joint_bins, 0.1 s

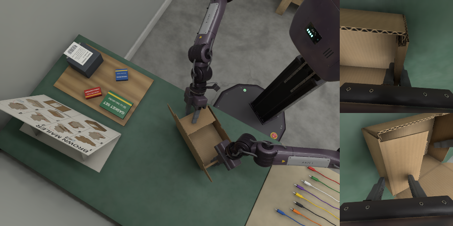R joints 30 39 -60 92 -33 -23 107, 513 -54 883, 41 49 -77, -2 84 54, 52. L joints 14 33 -41 92 -29 -58 76, 509 166 841, 44 1 -90, -3 100 0, 9. Torso joints 859. Base. Camera 776 180 1974, -16 -25 -95, -89 46 3

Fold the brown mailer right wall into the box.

134 118 121 123 121 102 127 117 128 128 128 128 128 128 128 11 128 128 128 128
